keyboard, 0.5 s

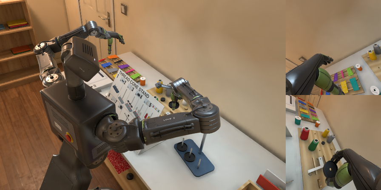R 193 832 1002, 0 100 0, 21 0 98, 53, tips 15 10 124, 24 78 125, 6 78 125, -10 43 55, -22 42 51. L -150 678 1359, 19 96 19, -67 27 -69, 96, tips 15 12 123, 21 -106 124, 4 -106 125, -13 -107 122, -28 -104 102. Base. Camera 1008, 2 61 79, 100 -2 0

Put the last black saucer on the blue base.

R> d35 r24 s102 q32 x15
